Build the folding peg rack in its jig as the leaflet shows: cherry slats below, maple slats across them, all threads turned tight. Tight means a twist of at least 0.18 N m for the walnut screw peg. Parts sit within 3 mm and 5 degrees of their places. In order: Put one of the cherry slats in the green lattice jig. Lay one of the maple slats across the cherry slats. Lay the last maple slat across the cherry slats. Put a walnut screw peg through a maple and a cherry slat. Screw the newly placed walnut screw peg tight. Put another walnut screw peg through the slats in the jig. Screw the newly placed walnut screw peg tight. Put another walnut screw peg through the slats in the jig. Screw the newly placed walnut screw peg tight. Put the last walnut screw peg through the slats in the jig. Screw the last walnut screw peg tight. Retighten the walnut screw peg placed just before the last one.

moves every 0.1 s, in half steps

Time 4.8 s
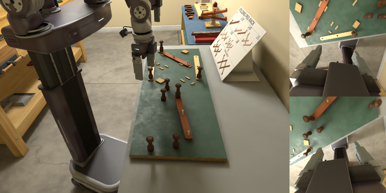C538 R492606422499600500457500410094e460487424 L504590508499600500457499410094e477468510

R498498499 L498498499
B503497500
B511489500
B522479500
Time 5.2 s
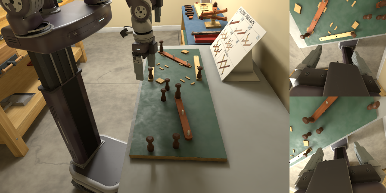C538 R493606419499600499457499410094e461487421 L505590505499600499458499409094e478468507

B531470500
B537464500
B540461500
R500500500 B540461500
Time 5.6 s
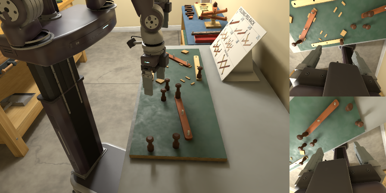C538 R502606395499600500457500410094e468487401 L513590481499600500457500410094e486468487

B536465500
L493498509 B529472500
B519481500
B509492500
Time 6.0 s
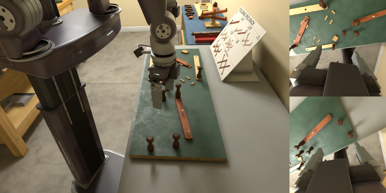C538 R507607381499600501457500410094e474487384 L518590467499600500458500409094e491468471

hold
hold
hold
hold
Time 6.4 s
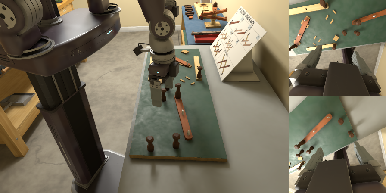C538 R507606383499600500457499410094e475487384 L518590469499600499458499409094e492468470

hold
hold
hold
hold
